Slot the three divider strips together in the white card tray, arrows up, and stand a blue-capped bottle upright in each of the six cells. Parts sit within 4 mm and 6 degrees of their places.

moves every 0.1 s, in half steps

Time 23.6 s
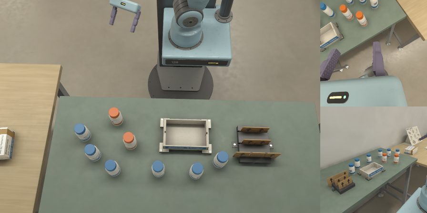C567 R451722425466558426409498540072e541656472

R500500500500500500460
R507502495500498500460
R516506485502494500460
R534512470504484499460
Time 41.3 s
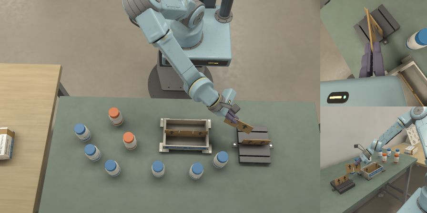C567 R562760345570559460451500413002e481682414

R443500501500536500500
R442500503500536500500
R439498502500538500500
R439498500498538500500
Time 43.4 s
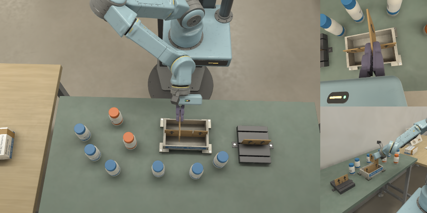C567 R510763347497559419400500504002e451697429

R502508498500502500500
R502516498
R502524498
R500530500
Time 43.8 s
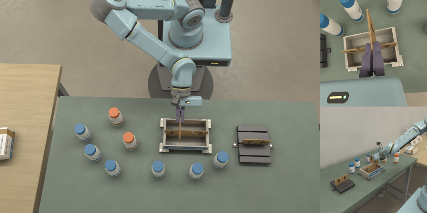C567 R511766346496559419400500505002e451699426

R500532500
R500530500
R500524500e491528483
R500520500
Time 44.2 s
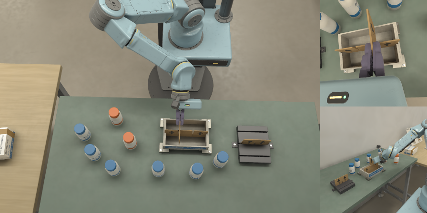C567 R511773346496559419400500505002e449705423

R500520500
R500524500
R500530500
R500534502
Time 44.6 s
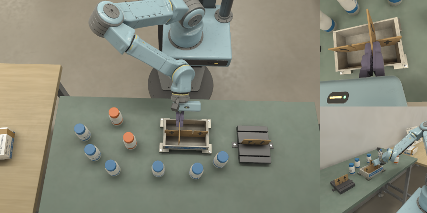C567 R511778346496559419400500505002e448710419

R500528500
R500524500
R500518500
R500510500e495518495
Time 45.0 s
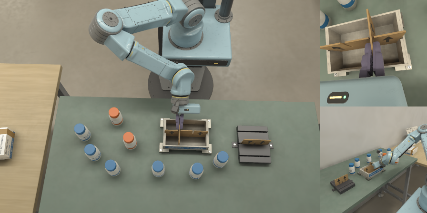C567 R511783346496559419400500505002e447714417

R500504500e494512499
hold
hold
R500500500500500498510
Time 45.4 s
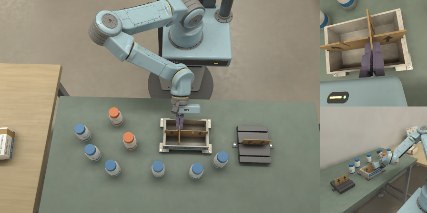C567 R511784346496559419400500505002e446716416

hold
R500500500500500500500
hold
R498494500
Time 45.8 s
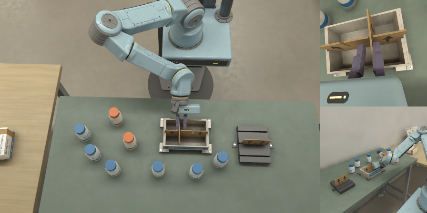C567 R511784346496559419400501505016e446716417

R494482501
R494460501
R500436500
R514432496500494500500e517442532
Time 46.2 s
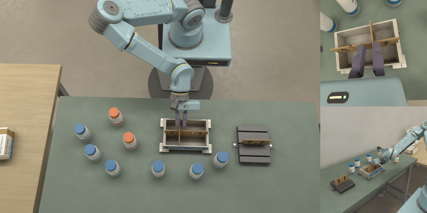C567 R510773346497559419400500504016e448707422

R529448491500482500500
R542470487500472500506
R554488485500466500500
R558496485500464500500
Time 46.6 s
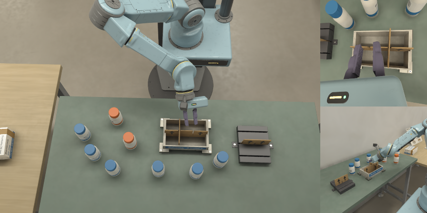C567 R521768344514559421401500483022e450703423

R558498485498462498500
R559500487498464498500e498524478
R559500487500464500500e504518475
R561500486500462500500e512508474
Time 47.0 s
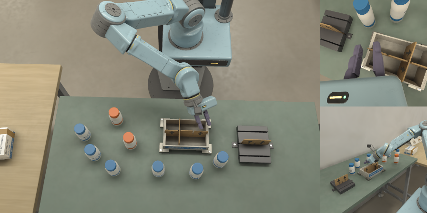C567 R534768341536559427410500456022e450707419

R559500489500462500500
R557502487500464500500
R559500487500464500500
R559500489500462498500
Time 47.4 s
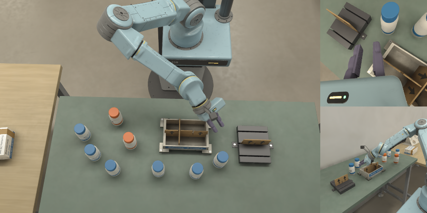C567 R547768338554559440426500433022e457704412

R557500489500464498500
R557502489500464500500
R559500489500464500500
R557498489500464498500
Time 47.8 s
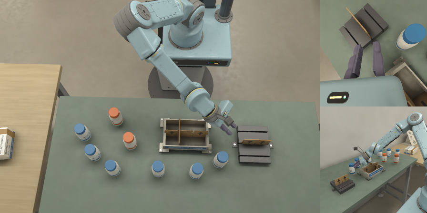C567 R558768336567558454444500417022e473694406

R555498489500464498500
R555500489500464500500
R555500491500462500500
R551502492502462500500
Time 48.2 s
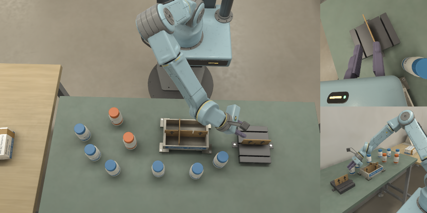C567 R571768334579558478473500404022e491690400

R541504493502464500500
R539508494500468500500
R539514494500476500500
R533518493500484500500
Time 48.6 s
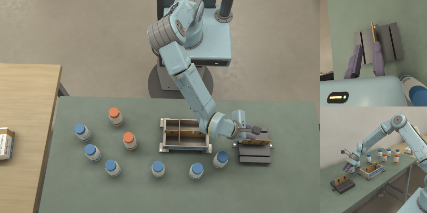C567 R580770332581558495494500400022e499694392

R521524495
R508518499
R502508500
hold
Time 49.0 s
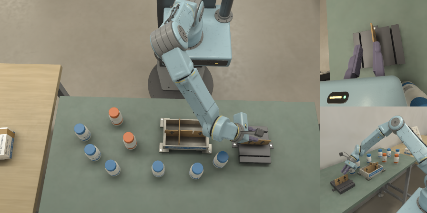C567 R582773332582558496495500400022e501698389

R500500500
hold
R500508500
R500522500
R500534500498500500500
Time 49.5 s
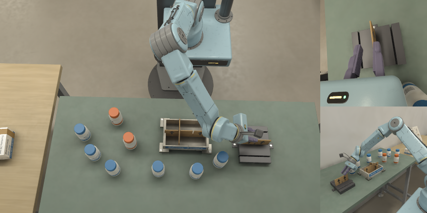C567 R582776332582558496495500400022e501699388

R500538500
R498534502
R499526504
R501516504500500500478
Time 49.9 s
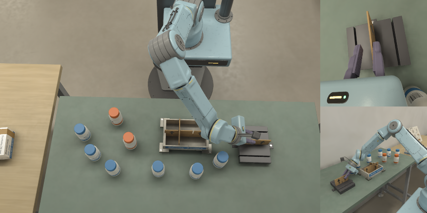C567 R582782332581558496495499400022e499704386

R500510502
hold
hold
hold
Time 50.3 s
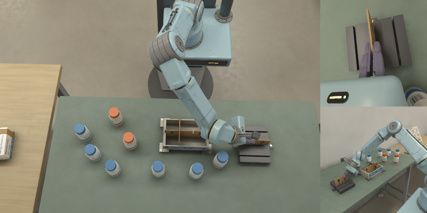C567 R582783332581558496495499400002e499704385

hold
hold
R500488500
R500470500
R494444503
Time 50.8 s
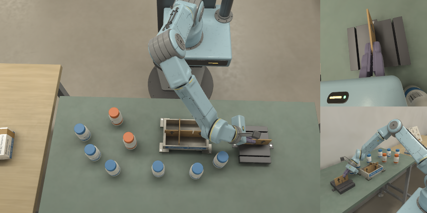C567 R582780332581558496495499400002e500702386

R486426504
R473428508500506500500
R463440510500514500500
R463460508500524500500
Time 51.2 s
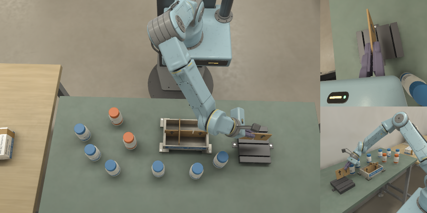C567 R576766334581558492490499400002e499691396

R468476505502532500500e472468541
R470486505500538500500e468476538
R466490505500538498500e466480538
R465492508500538498500e459488535
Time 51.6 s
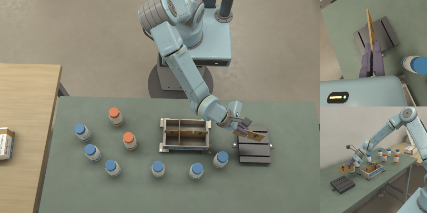C567 R569762335576558471464500407002e492685404

R464492506500536500500e446500531
R462496506500534500500e429518522
R465500508500532500500e409546513
R461500510500532502500e394572507
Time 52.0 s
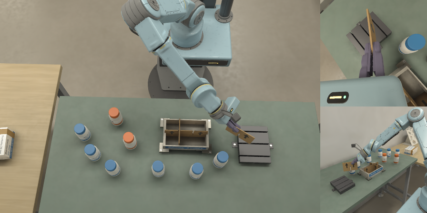C567 R562761337566558452441500419002e477689409

R455496509498534500500e402576508
R451498510500536500500e425560510
R451498508500538500500e449540512
R453500510498538500500e468522515
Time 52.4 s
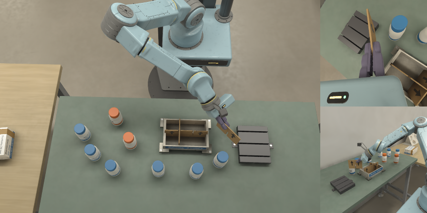C567 R551761339551558436422500438002e460702411

R453500512498538500500e482508515
R455500511500538500500
R457502511500538500500
R459504511500538500500
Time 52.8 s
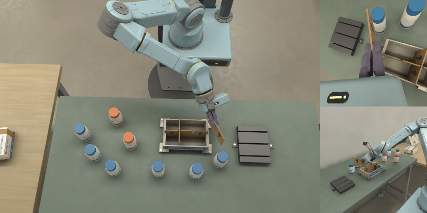C567 R541761341531557424407500463002e457702415

R461502508500538500500
R463502510500538500500
R465502510500538500500e531468501
R463502510500534502500e527472502
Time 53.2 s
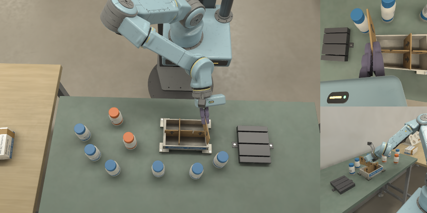C567 R533761343508557418400501490002e462695416

R459504513502528502500e514478510
R461510512502518500500
R473514508
R485512505
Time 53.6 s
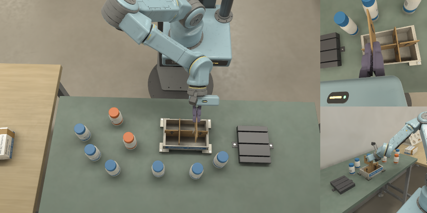C567 R525763346497558418400501504002e462694418

hold
R498502502
hold
hold
R502506500500502500500
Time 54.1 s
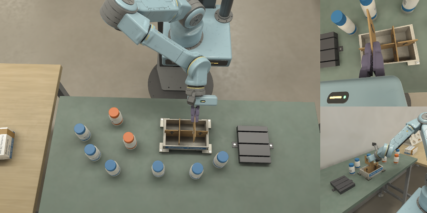C567 R524764346497558418400501504002e461694418

R502514500
R500524500
R500530500
R500530500
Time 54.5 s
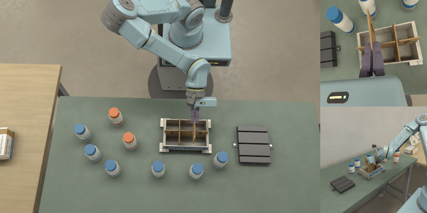C567 R524769346496558418400501505002e461697415

R502528500
R500524500e493526481
R500522500
R500522500
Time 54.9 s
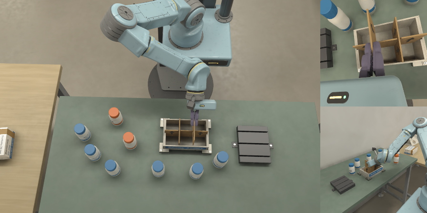C567 R524773346496558418400501505002e460702410

R500524500
R500528500
R500532500
R500530500
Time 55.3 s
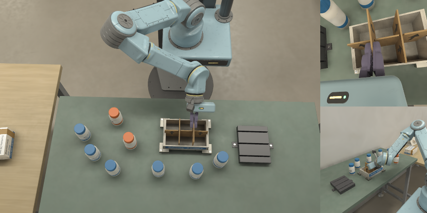C567 R524779346496558418400500505002e460707407

R500524500
R500516502e494522491
R500512500
hold
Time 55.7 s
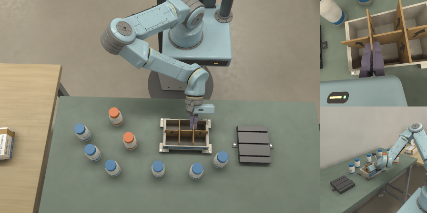C567 R524784346496558418400500505002e459712404

hold
R500502500500500500510
hold
R500500500
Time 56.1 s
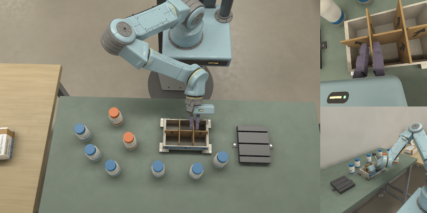C567 R524784346496558418400500505015e459712404

hold
hold
R496490501
R494476501
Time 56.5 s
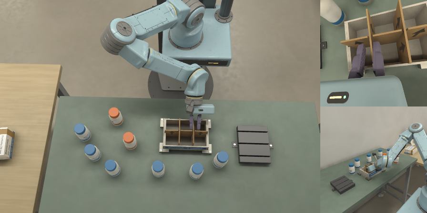C567 R524784346496558418400500505016e459711405

R494450499
R499428496e509434545
R510426484500492500500e507446543
R519436469500484500538e503468530
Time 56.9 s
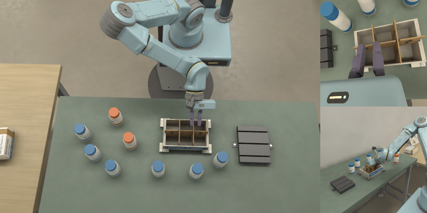C567 R524770345498558418400500503016e460700413

R527458455500474500500
R534478448500466500500
R537492441498462500500
R539498439498462500500
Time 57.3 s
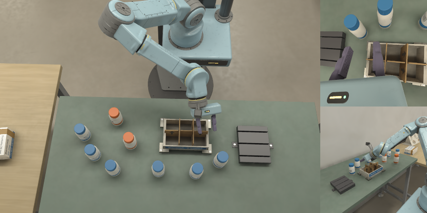C567 R531764334516558420402500480050e458702413

R540500437500462498500e499534470
R541502439500462498500e509526468
R536504446500462500500e522508470
R534504450500462500500
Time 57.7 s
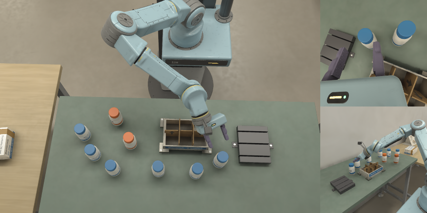C567 R539764322536557426410500457054e461706406

R531506454500466500500
R526508461500472500500
R520508471500484500500
R513512478
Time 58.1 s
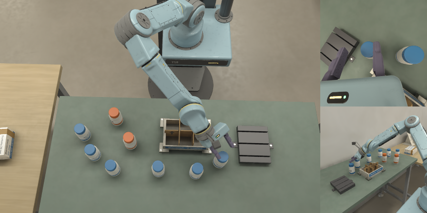C567 R546765312552557437423500437054e474698402

R504514489500498500500
hold
hold
hold
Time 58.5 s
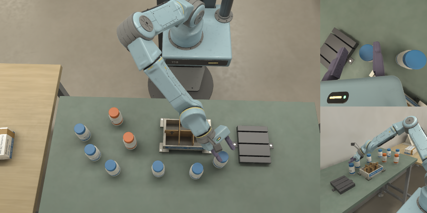C567 R547767311552557437423500436054e475699400

R500514500
R502526500
R500536500500500498500
R502534502
